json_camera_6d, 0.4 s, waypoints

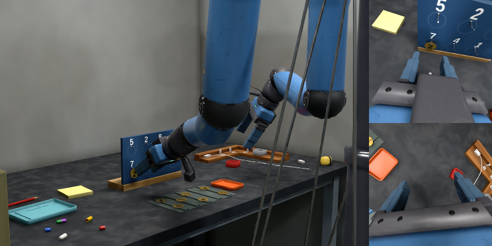R 195 43 1645, -47 80 38, -10 -48 87, 94. L -108 130 1468, -59 47 66, 70 -11 70, 46. Camera 1281, 0 -99 -15
{"right": {"position": [0.195, 0.043, 1.645], "rotation": [-0.879, -0.366, -0.306, -0.104, -0.478, 0.872], "gripper": 0.094}, "left": {"position": [-0.108, 0.130, 1.468], "rotation": [-0.403, -0.878, 0.259, 0.700, -0.114, 0.705], "gripper": 0.046}}

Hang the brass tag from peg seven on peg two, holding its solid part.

{"right": {"position": [0.195, 0.043, 1.644], "rotation": [-0.879, -0.366, -0.306, -0.104, -0.478, 0.872], "gripper": 0.094}, "left": {"position": [-0.111, 0.132, 1.472], "rotation": [-0.398, -0.882, 0.251, 0.701, -0.116, 0.703], "gripper": 0.046}}
